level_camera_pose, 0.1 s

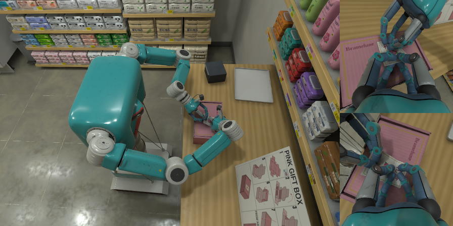R 188 935 546, -18 73 66, 82 48 -31, 12, tips 0 -14 123, 14 0 123, 0 11 122, -12 0 122. L 137 920 557, 69 57 -45, 10 -69 -71, 6, tips 0 9 123, 8 0 119, 0 -10 123, -8 0 120. Base. Camera 1891, -4 84 54, 100 5 0
R547734386482573566582548469012t500500500i500500500m500500500r500500500 L534730389569557455510431429006t500500500i500500500m500500500r500500500 B500500500

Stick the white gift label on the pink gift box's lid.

R547736386482573565582548469021t500501499i500500499m500509504r494500503 L534730389569557455510431429005t500500499i499500500m500501500r501500499
